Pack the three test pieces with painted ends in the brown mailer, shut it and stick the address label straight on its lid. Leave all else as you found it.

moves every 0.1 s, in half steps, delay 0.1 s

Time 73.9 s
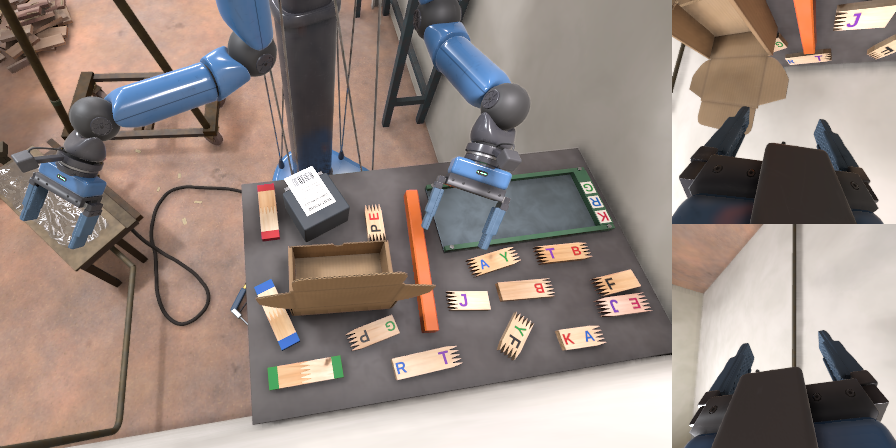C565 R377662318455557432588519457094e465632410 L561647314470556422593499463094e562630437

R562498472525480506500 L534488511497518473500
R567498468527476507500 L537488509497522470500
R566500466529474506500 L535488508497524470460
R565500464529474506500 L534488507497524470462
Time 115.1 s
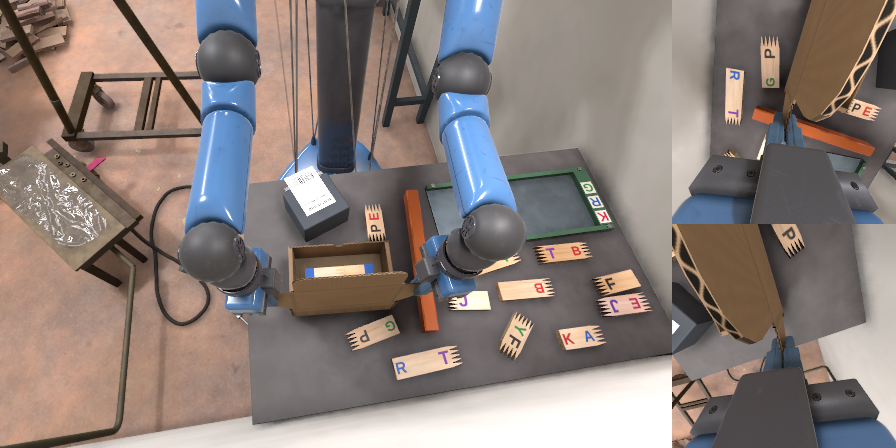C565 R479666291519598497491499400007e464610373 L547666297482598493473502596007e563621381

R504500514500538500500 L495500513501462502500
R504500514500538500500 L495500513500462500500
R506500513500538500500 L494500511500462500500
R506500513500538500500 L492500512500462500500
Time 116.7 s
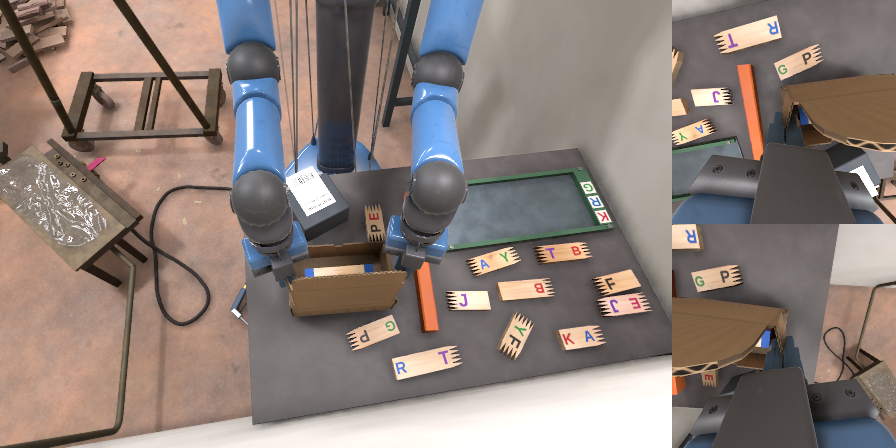C565 R486666300506598481405499469007e470625388 L539666304498598479401501515007e556630392

R513500505497536499500 L486500502498464501500
R512504508489532496500 L488504508489468501500
R508508514479526497500 L489508514478474501500
R503514521470514496500 L491514519469486499500
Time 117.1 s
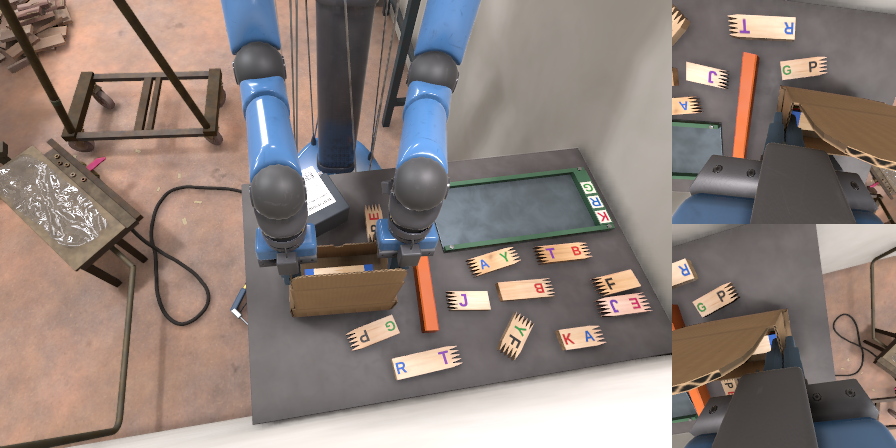C565 R489667301502597474400500494007e471630394 L537667305503596473401500488007e554633397

R500516524465504496500 L496516524466496498500
R500518524463500495500 L497518523463500497500
R500520520462500498500 L498520521462500498500
R499522518463500497500 L499522518462502498500
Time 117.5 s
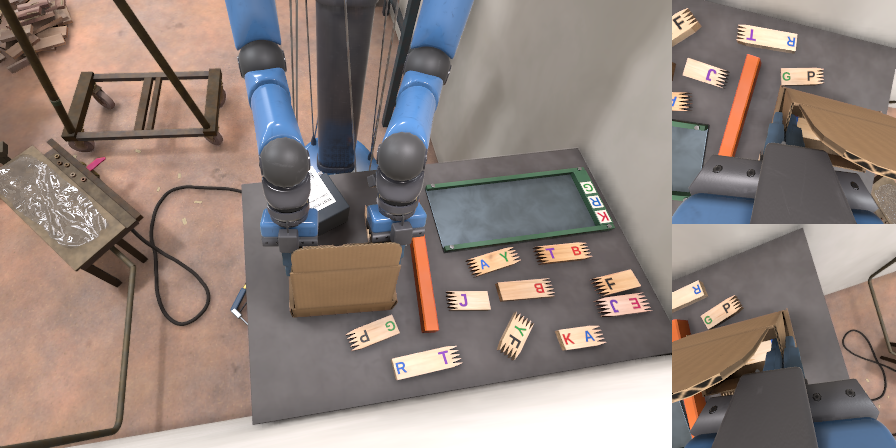C565 R489670306503586449400503498007e468640413 L536670310506586449401498484007e557642415

R499524516463498497500 L499524516463502497500
R498524514463494501500 L500524515464506494500
R495522513465490505514 L503524512466510489500
R496520511471490504500 L504520509471510489500
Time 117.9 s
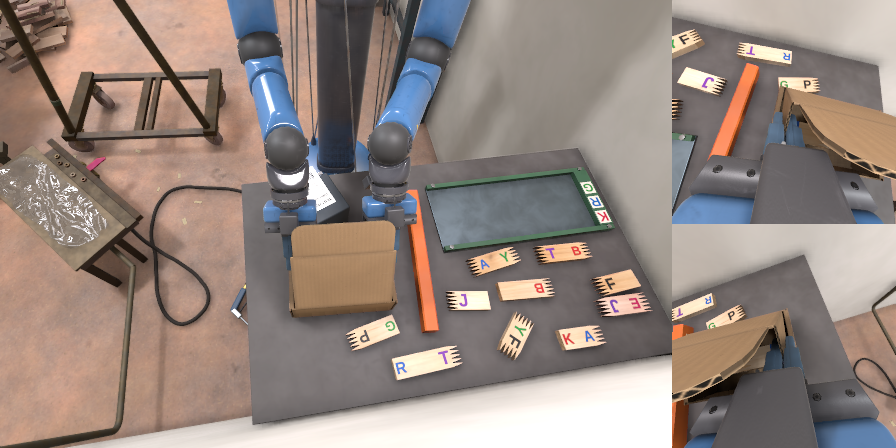C565 R488675309505568427400502495007e463645430 L536675313507568427401498488007e561646431

R496516506478492505500 L503518507479508492500
R499510503486494504500 L502510504489504494500
L501504502497502497500
L500502500
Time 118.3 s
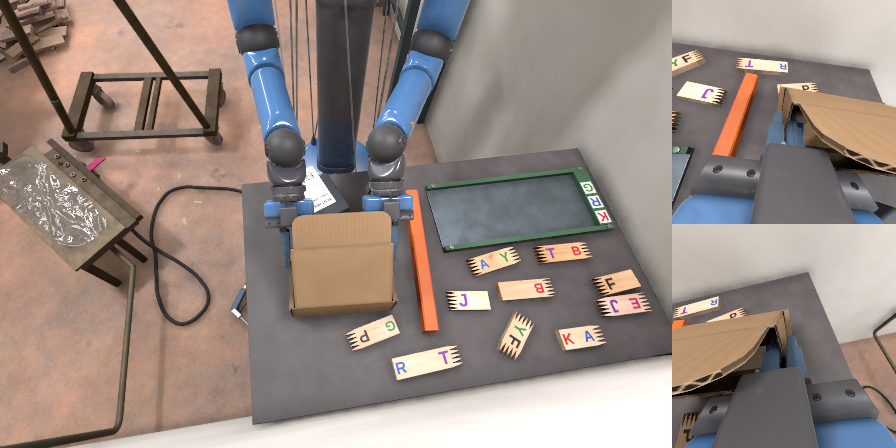C565 R488678310508557418401498489021e462646436 L536678314507557418400502493007e563647436

hold
hold
hold
R498488514
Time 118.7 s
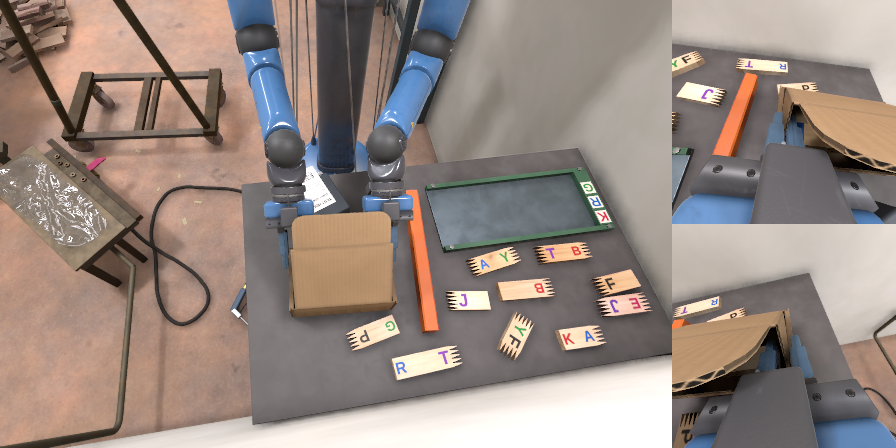C565 R488678310508557418401498489021e462646435 L536678314507557418400502493007e563647436

R495476533
R496460554
R500450568504500500480
R519440566515502504500
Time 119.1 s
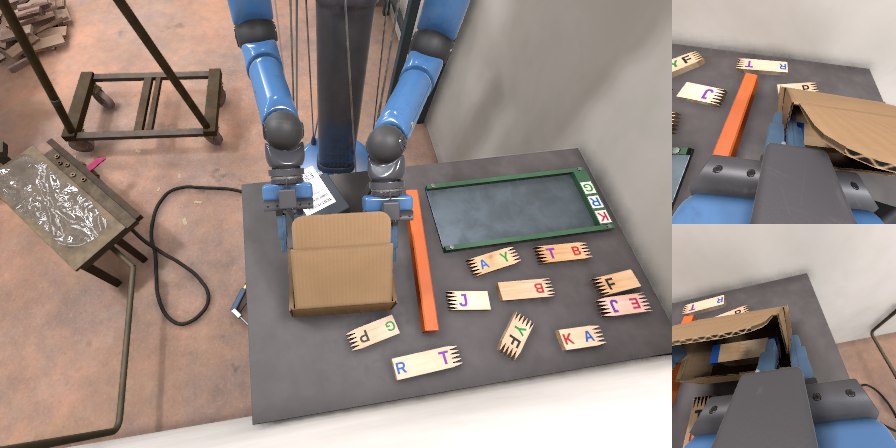C565 R487670321508558419401498489021e460647444 L536678314507557418400502493007e563647436

R543436555527502507500
R558436542536500506500
R566442529538498502500
R572448518539498498500
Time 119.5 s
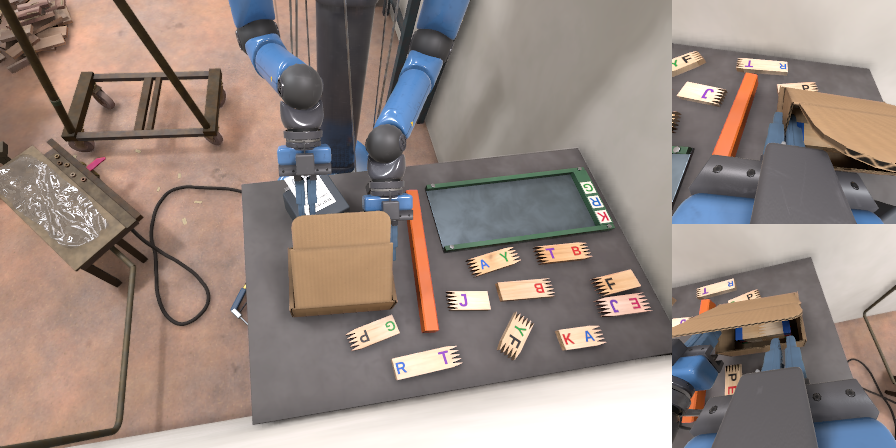C565 R498657331505576435401497489000e464646435 L536678314507557418400502493007e563647436

R577454509538498496500
R582462496536496492500
R581468485534496489500
R569478482527498488500
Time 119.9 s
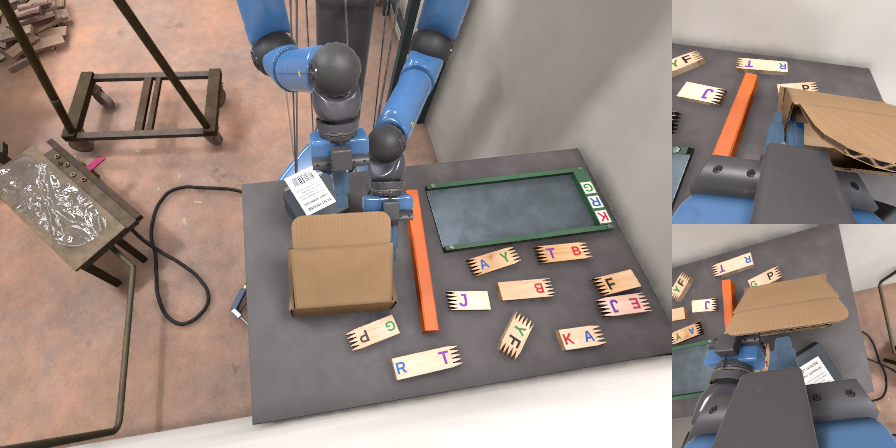C565 R515649331511590457401505487000e477640415 L536678314507558418400502493006e563647436

R555486481521498488500
R536498483514498492500
R518508487506498495500 L500500500500500500514
R507516492
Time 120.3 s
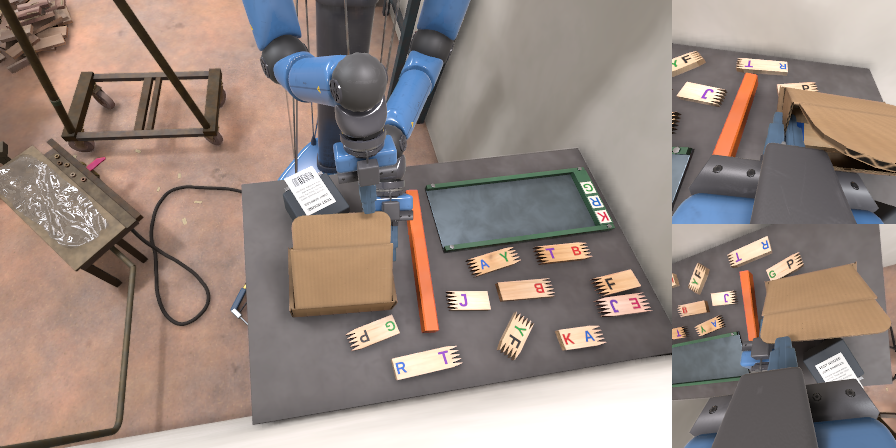C565 R524648327516593468402513487000e481635406 L536678314507558418400502493006e563647436

R501516493
R500512496
hold
hold
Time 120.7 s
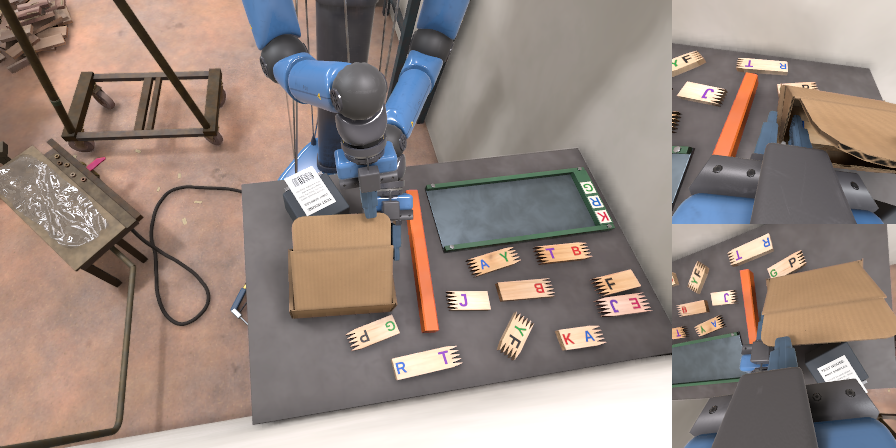C565 R524650327517593468402513486000e481635407 L536678315507557418400502493020e563647436

hold
hold
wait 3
L501502497
hold
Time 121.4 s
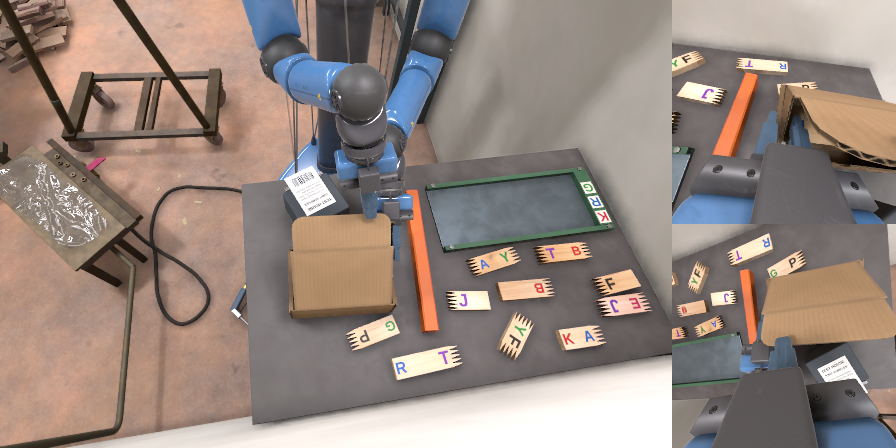C565 R524650327517593468402513486000e481635407 L536678314507557418400502493020e563647436

L499500498
hold
hold
L499488516
L498474534
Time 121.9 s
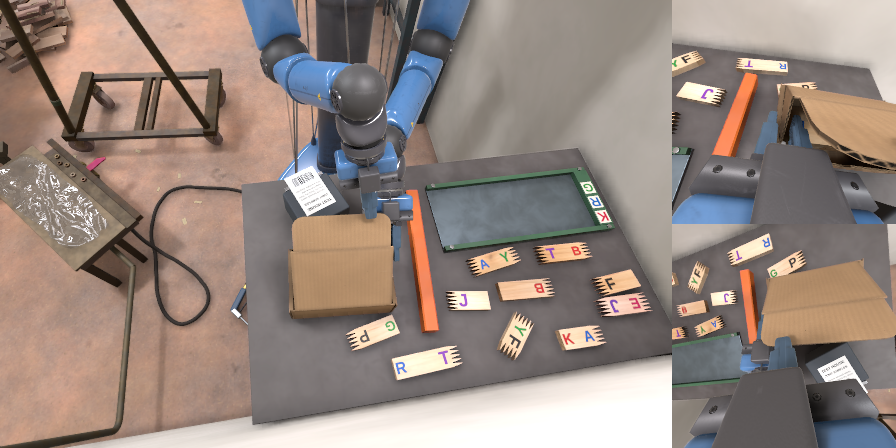C565 R524650327517593468402513486000e481635407 L536678315507557418400502493020e564647437

L499462551
L501456555500504500480
L516468521501518497500
L532482479504530494500
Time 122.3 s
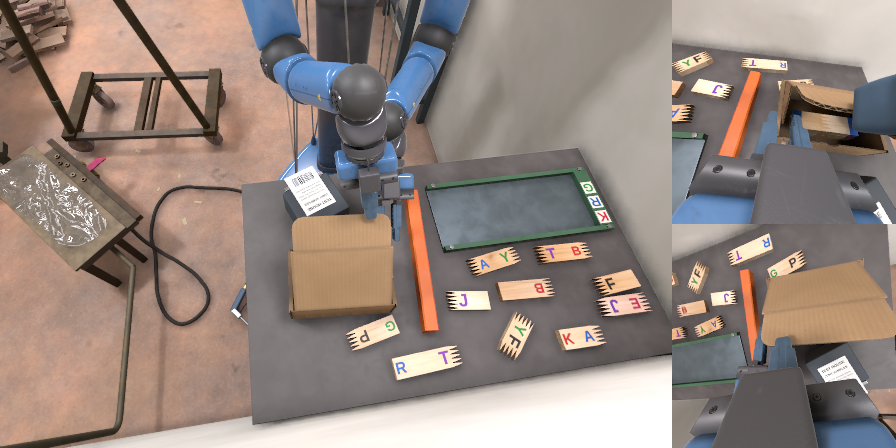C565 R524650327517593468402513486000e481635407 L536670325504558418400502496019e567647445

L537490455506534493500
L532492450503536492500
L527496453502536490500
L522498457502536490500
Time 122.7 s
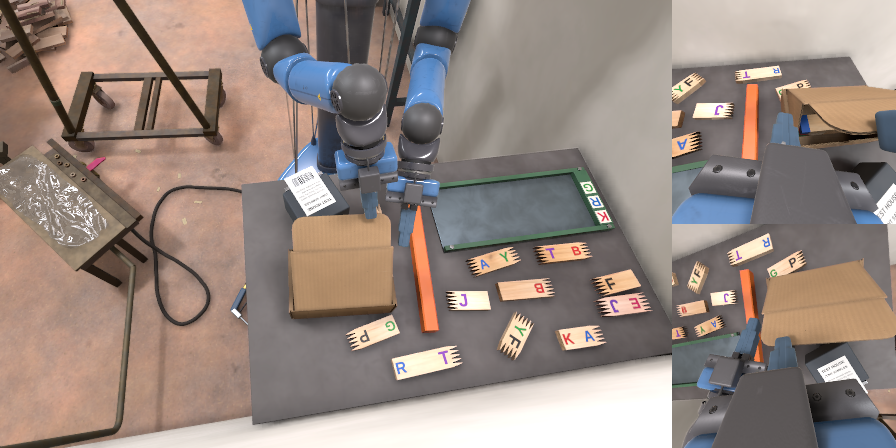C565 R524650327517593468402513486000e481635407 L544668316487560421403508522000e566647438

R499502498 L514500458503536488500
L508502459502536486500
L504506461503534488500
L500508462503534488500
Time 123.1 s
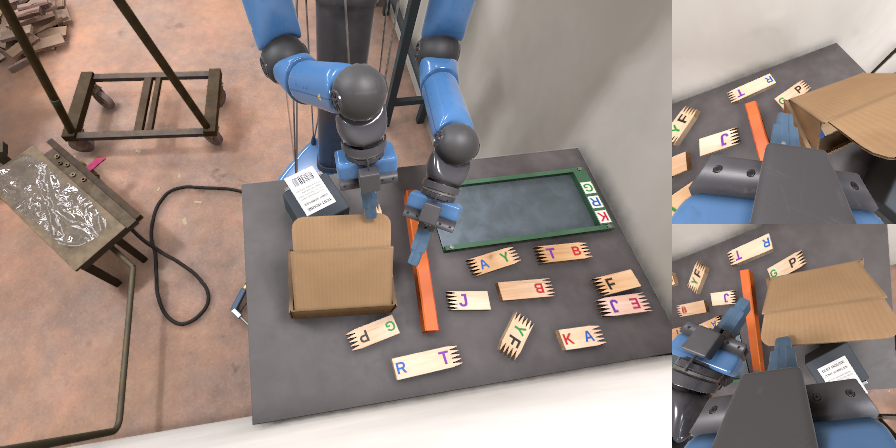C565 R524650327517593468402513486000e481635407 L547668307472564428413515548000e566645426

L494510463502536486500
L488512464504534485500
L482516466505534487500
L479516468505534487500
